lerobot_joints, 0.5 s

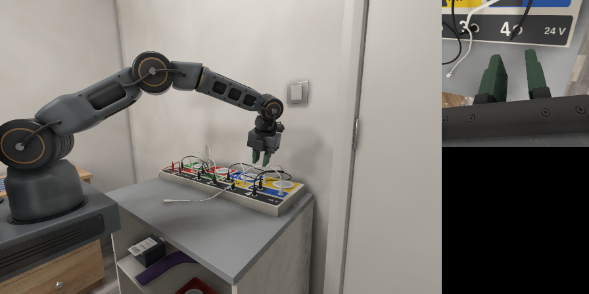R joints 33 54 57 18 69 -48, 593 -288 960, 17 23 -96, 16 -97 -21, 26. Torso joints 512. Base. Camera -15 -639 1140, 74 65 -18, 66 -75 -3
{"j1.pos": 33.5, "j2.pos": 54.1, "j3.pos": 57.4, "j4.pos": 17.9, "j5.pos": 68.8, "j6.pos": -48.0, "grip.pos": 27, "t1.pos": 511.8, "forward.pos": 0.0, "left.pos": 0.0, "turn_left.pos": 0.0}

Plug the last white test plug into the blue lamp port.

{"j1.pos": 27.0, "j2.pos": 45.8, "j3.pos": 72.8, "j4.pos": 13.1, "j5.pos": 74.9, "j6.pos": -26.4, "grip.pos": 27, "t1.pos": 511.8, "forward.pos": 0.0, "left.pos": 0.0, "turn_left.pos": 0.0}
